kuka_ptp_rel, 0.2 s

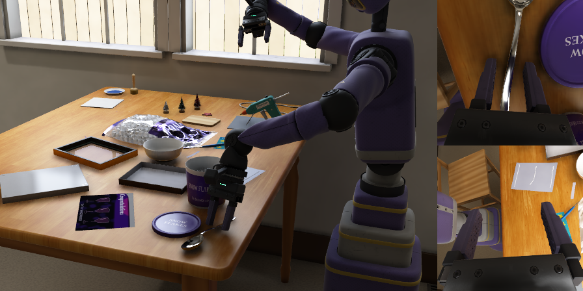R joints 97 39 -57 74 -51 92 -37, 407 -68 326, -15 81 -57, 97 3 -22, 68. L joints 55 82 -72 88 -123 64 92, 329 476 18, 12 41 -91, 96 -27 0, 31. Torso joints 276. Camera -1 1486 580, 29 -89 -34, -95 -32 1

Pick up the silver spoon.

L: PTP_REL {A1 -0.33, A2 -0.32, A3 -0.17, A4 -0.45, A5 -0.19, A6 -0.51, A7 0.15}
